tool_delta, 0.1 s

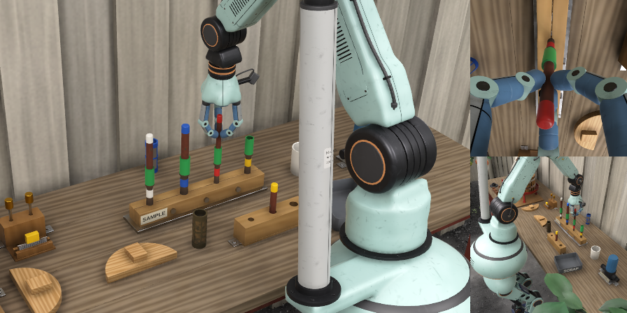R 10 862 1542, 0 100 5, 10 5 -99, 6, tips 0 -12 144, 9 5 144, -9 5 144. Base. Camera 1046, 3 51 86, 100 -5 0

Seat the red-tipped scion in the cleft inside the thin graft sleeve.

R500500504500500500494t500511494i488493492m512492493
